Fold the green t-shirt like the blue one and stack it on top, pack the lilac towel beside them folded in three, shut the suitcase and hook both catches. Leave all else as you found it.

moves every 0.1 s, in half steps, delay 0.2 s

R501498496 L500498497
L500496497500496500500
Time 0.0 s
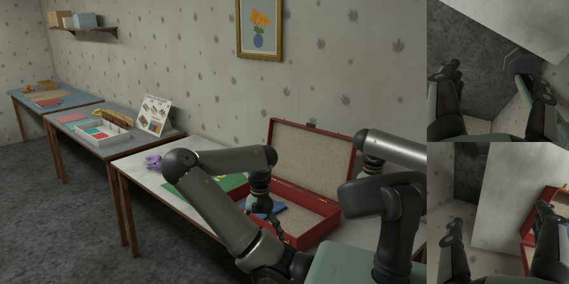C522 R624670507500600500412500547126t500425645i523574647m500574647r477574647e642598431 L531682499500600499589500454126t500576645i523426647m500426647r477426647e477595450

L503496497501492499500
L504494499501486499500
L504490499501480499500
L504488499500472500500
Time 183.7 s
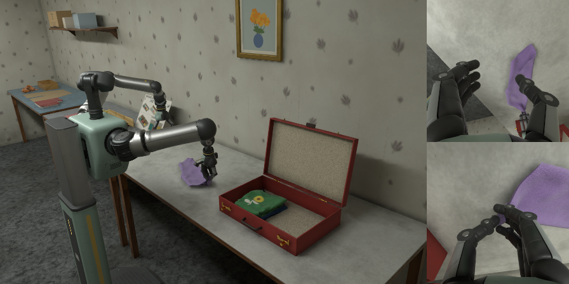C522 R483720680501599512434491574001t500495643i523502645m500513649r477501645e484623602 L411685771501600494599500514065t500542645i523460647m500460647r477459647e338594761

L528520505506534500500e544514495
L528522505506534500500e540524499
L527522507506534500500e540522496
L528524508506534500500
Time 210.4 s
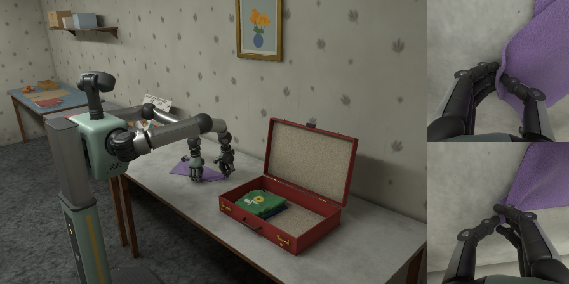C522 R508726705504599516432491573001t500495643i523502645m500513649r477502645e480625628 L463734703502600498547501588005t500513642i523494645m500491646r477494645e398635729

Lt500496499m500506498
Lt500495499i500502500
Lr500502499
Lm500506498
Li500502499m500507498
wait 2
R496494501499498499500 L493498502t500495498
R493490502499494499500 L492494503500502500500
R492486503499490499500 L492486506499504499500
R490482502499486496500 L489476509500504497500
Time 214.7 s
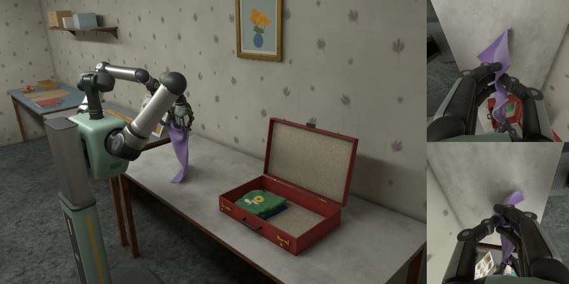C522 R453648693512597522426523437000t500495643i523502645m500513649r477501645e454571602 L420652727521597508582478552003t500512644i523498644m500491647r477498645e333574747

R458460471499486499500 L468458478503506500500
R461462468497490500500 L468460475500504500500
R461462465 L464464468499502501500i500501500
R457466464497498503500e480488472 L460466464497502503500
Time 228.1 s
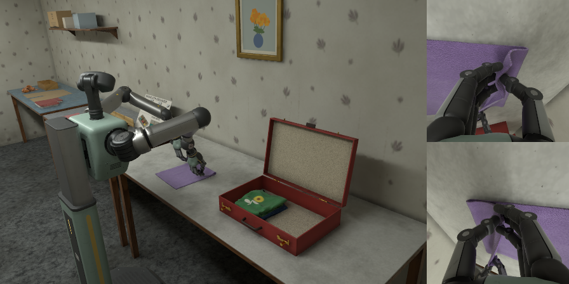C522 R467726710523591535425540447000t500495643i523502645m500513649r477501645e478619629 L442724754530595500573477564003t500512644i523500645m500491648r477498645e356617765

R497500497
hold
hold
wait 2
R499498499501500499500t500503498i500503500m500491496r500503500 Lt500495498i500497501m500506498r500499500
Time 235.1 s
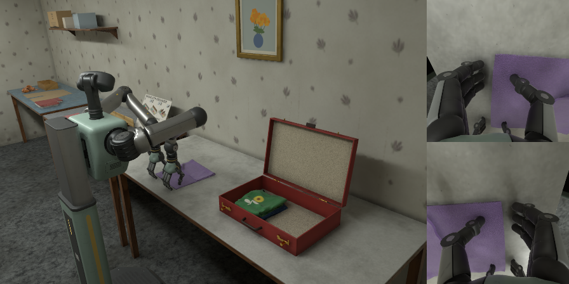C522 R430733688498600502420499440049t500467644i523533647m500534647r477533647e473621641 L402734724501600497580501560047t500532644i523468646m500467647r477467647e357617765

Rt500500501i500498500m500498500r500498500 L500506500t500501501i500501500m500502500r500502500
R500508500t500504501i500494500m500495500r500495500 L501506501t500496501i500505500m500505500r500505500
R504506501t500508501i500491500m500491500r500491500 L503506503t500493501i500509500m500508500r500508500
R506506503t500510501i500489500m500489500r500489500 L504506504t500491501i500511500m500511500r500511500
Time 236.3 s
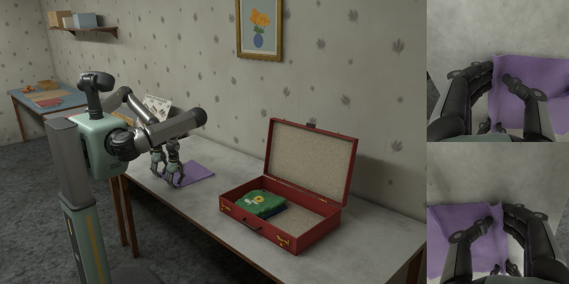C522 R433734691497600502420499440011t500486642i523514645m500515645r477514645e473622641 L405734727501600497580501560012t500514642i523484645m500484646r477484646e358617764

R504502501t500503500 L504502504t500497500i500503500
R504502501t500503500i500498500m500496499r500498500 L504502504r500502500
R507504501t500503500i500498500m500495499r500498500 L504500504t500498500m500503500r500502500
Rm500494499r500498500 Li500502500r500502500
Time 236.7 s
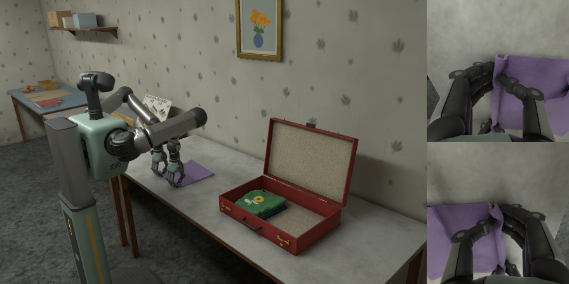C522 R434734691497600502420498440009t500490642i523512645m500516646r477512645e473622641 L406734727500600497580501560006t500510641i523487645m500486645r477487645e358617764

Rt500503500i500498500r500498500 L500502500t500498500m500504500r500502500
Rt500502500 Li500502500r500502500
R501504499t500500501i500499500r500499500 Lr500502500
Lt500497500i500502500m500504499r500502500
Rt500503499i500499499m500493498r500497499 Lr500502500
Rt500504499i500498500m500492498 Li500502500
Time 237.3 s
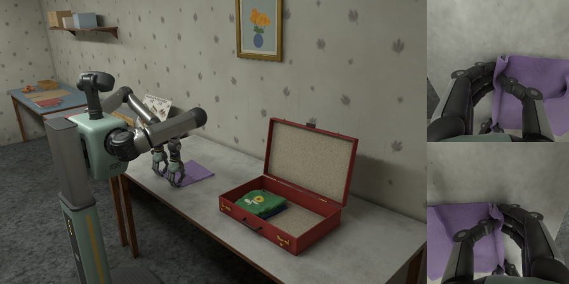C522 R434734691497600501420498440008t500491642i523510645m500516646r477511645e473622640 L406734728500600497580501560004t500509642i523489645m500487646r477489645e358617764

Lt500497499m500505499r500502499
Ri500499500 Lt500496499r500503499
Li500501500
Ri500499500
Li500501500
Lm500506499
R501502499 L499502499i500501500
R504498501t500504499i500499499r500498500 L501496501
R507492501501500499500m500491498 L504490504501500499500i500501500r500502500
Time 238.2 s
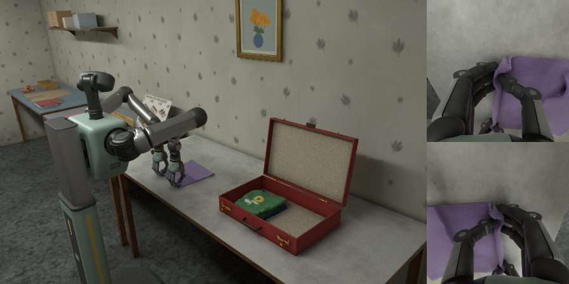C522 R434734692497600501420498440007t500491642i523508645m500516647r477509645e474622640 L406734728500600497580501560003t500508642i523492645m500487646r477491645e358617764

R510482504504500496500 L509482505501500496500t500495498
R510474507504500496500t500505498i500499500r500497499 L511474508503500494500i500502499m500506498
R514468511504500496500 L514466511503500494500r500502500
R519464512506500494500m500491497e494470494 L520462514504500493500
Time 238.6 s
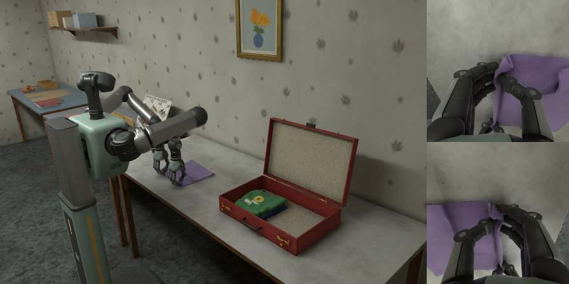C522 R436731693499600503420501440007t500491643i523507645m500515647r477508645e474619639 L408731729503600498580499560003t500509643i523492645m500488646r477492645e357615764

R522462515e494470494 L524464515i500501500
R523462517500500500500i500499500 L524462518500500500500t500494498
R527464518 L526464519497500503500
R529466519497500503500 L529466519497500503500
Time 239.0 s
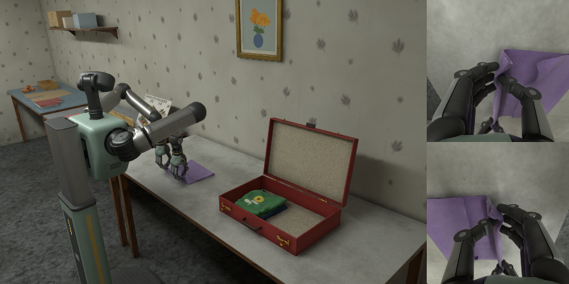C522 R441723697501600505420504440007t500491643i523507645m500515647r477507645e473613638 L413723733506600500580496560003t500508643i523493645m500488646r477493645e355611763

R530472521496500504500 L529472519497500503500i500501500m500507498r500502499
R532478522496500504500 L530476521497500506500
R533482523497500506500 L533482523496500507500
R537484525496500507500t500506498 L536486526496500507500
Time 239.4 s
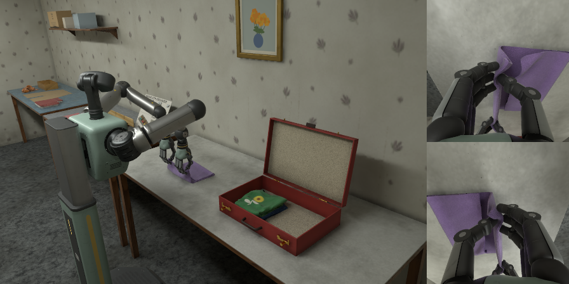C522 R447717702498600503420500440007t500491643i523507645m500515647r477507645e472611637 L420717738502600497580500560003t500508643i523493645m500488647r477493645e357608762

R539488526494500506500 L537490528496500507500
R536492526494500506500 L536492526494500506500
R536500526496500507500 L534498525494500506500t500494498
R536506526496500507500i500498499r500498500 L536506526496500507500
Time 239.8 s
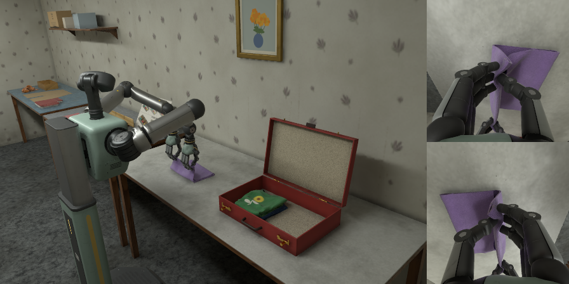C522 R455715707494600500420495440006t500491643i523507645m500515647r477507645e471611639 L427715743498600494580506560003t500508643i523494645m500488647r477493645e362609759

R536512523494500506500 L536514526496500507500i500501500
R534518522494500506500 L534518525496500507500t500494497m500508497
R533520523496500507500m500490497 L530520523496500507500e549538472
R530522521497500506500 L527522521496500504500e549544472
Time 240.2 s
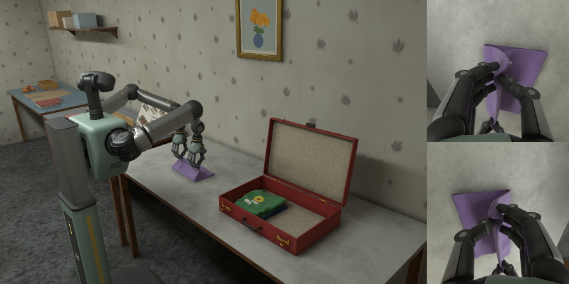C522 R463717714487599495421487440006t500491643i523507645m500515647r477507645e467615647 L436717750491599489579513559003t500508643i523494645m500487647r477493645e373613753

R529524519496500504500 L526526519496500504500
R527530518496500504500t500506498 L526526519497500503500i500501499
R522528515497500503500 L522524515499500504500
R514524511499500501500r500498499 L516522510e538548467
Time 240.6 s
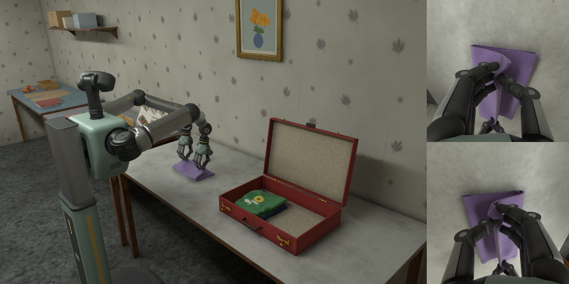C522 R469722718483598492422482441006t500491643i523507645m500515648r477507645e464620654 L442722754488598486579518559003t500508643i523494645m500487647r477493645e380620749

R510518507 L509518505499500501500i500501500r500502500
R507512504499500501500i500498500m500491497 L504512504
Rt500505498 L501504501
Rr500497499
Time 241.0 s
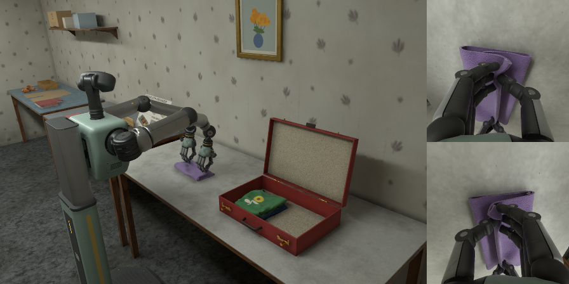C522 R473727721481598490422479441003t500493643i523506645m500513647r477507645e459627661 L446727757486598485579521558003t500507643i523494645m500487647r477493645e388629742

R499498496
hold
hold
hold
Rt500502499i500502500m500495498r500501500 Lt500497498i500498500m500505498r500499499
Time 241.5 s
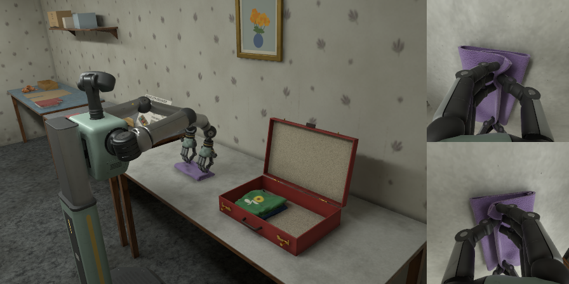C522 R473728721481598490422479441003t500493643i523506645m500513647r477506645e459627661 L446727757486598485579520558003t500508643i523494645m500487647r477493646e388629742

Rt500488502i500514502m500508500r500514502 Lt500512502i500485502m500492500r500487502
Rt500472503i500528502m500521500r500526502 Lt500528502i500471502m500479500r500474502
Rt500468502m500525499r500529501 Lt500532502m500478500
Rt500475501i500522500m500520500r500522500 Li500478500m500480500r500478500
Rm500511499
Ri500507499
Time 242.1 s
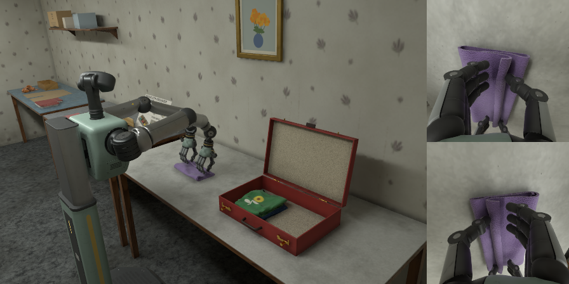C522 R473728721481598490422479441046t500469645i523530648m500532647r477531647e459627661 L446727757486598485578520559045t500532645i523469647m500469647r477470648e388629742

hold
Li500499500
hold
hold
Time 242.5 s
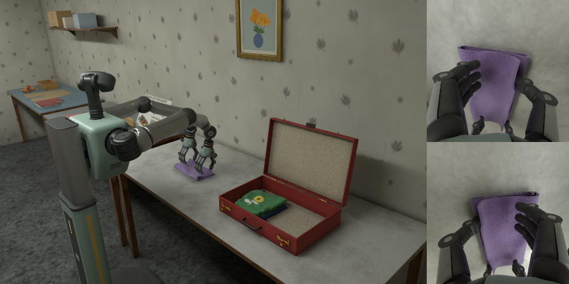C522 R473728721481598490422479441063t500459645i523540647m500540647r477539647e459627661 L446727757486598485579520559062t500541645i523460647m500461647r477460647e388629742

hold
R499498499 L499498499
R503496500501500499500 L501496501
R504492501503500497500 L503492503501500499500
R506488503504502496500 L506486503504500496500
R503482506506502494500 L507482501504500493500
R502476507507500493500 L507478498505500491500
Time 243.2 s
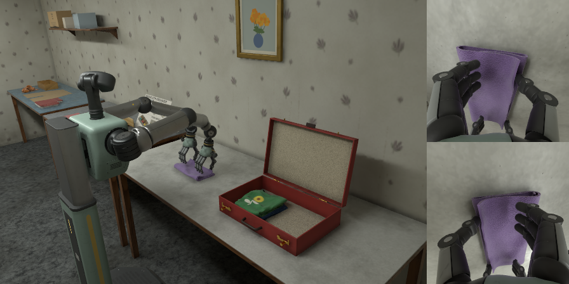C522 R474727722483598491422481441063t500459645i523540647m500540647r477539647e459626661 L447726758487598486579519559062t500541645i523460647m500461647r477460647e389628742

R502472510508500491500 L508474500507500490500
R502472513508500491500 L513474498504500490500
R502478513507500493500 L514478497504500490500
R502482513506500494500 L514482494504500493500
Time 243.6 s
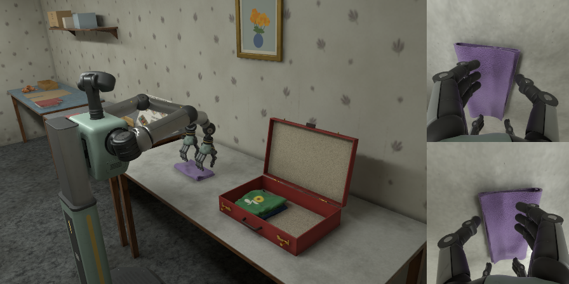C522 R475722724488599497421489440063t500459645i523540647m500540647r477539647e461622658 L450722758493599490580512559062t500541645i523460647m500461647r477460647e385624745

R502486510504500496500 L510486496503500494500
R500488506503500497500 L507490496501500496500
R497492503 L504494499
R497496500501500499500 L501496496501500499500
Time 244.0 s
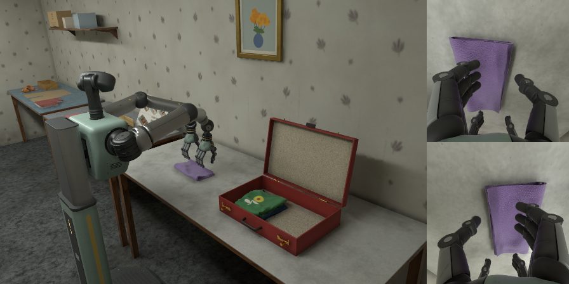C522 R476719727492600500420494440063t500459645i523540647m500540647r477539647e461620657 L453718758498600492580506559062t500541645i523460647m500461647r477460647e384622746

hold
hold
hold
hold
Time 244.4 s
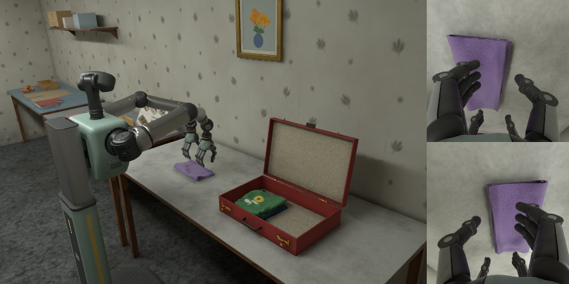C522 R476718728493600501420495440063t500459645i523540647m500540647r477539647e461620657 L454718758499600493580505559062t500541645i523460647m500461647r477460647e384622746

hold
R497498497
hold
R497498497
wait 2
R499508499499500501500t500502500i500498500m500498500r500498500 L500510500499500501500t500498500i500502500m500502500r500502500
R500520500497500503500t500505500i500495500m500495500r500495500 L501522501497500503500t500495500i500505500m500505500r500505500
R504536501496500507500 L501534501496500507500
R507544501495500509500t500505500i500495500m500495500r500495500 L501542501495500509500t500495500i500505500m500504500r500505500
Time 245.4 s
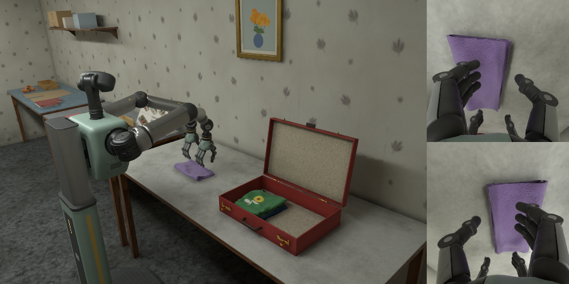C522 R476719728492600500420494440062t500460645i523539647m500539647r477539647e460622659 L454720758498600492580506559061t500540645i523461647m500462647r477461647e386624744

R503548500495500509500t500503499i500498500m500498500r500498499 L503548500495500509500i500502499m500502499r500502499
R500546500494500506500t500501500r500499500 L500546500496500507500t500499500i500501500r500502500
R497534500t500503500i500499500m500499500r500498500 L499534496t500497500i500502500m500502500r500502500
R496522499500500500500t500501500r500499500 L496524496t500499500i500501500m500501500r500501500
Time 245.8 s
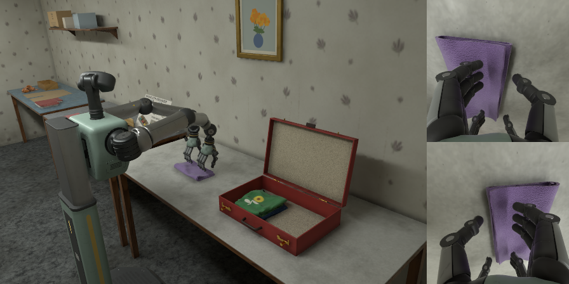C522 R477729728485599496421486440052t500464645i523534647m500534647r477534647e455632665 L455729759492599488579514559052t500536645i523466646m500466647r477466647e394635735

R497512494 L494512497i500501500
L493512496
Ri500498500m500499500
hold
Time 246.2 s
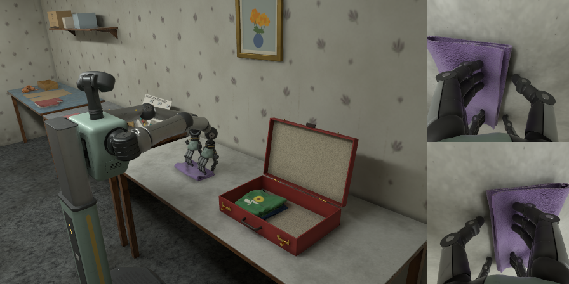C522 R477733729486599496421486440051t500465645i523534647m500534647r477533647e454634666 L455732759492599488580514559050t500535645i523466646m500467646r477467647e394638734

Rm500498500
R496504496 L491504497
R496500496 L491500497i500502501
R497498494i500498500 L494498497
hold
Rr500501500 Lm500500501r500501500
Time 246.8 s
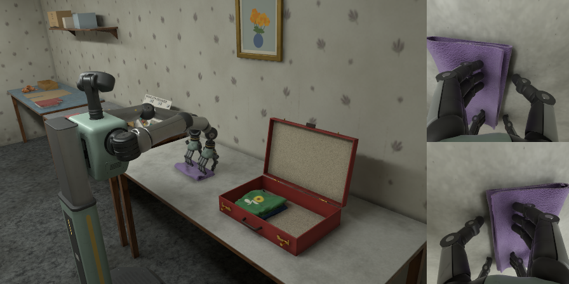C522 R477732729485599495421485440050t500465645i523533647m500533647r477533647e454634666 L455732759491599488580514559050t500535645i523467647m500467646r477467647e394637734

hold
L493500496
R494500494 L491500495m500499500 B502500500
R490500490 L487500493i500500499 B504500500
R487500488 L484500490r500499500 B507500500
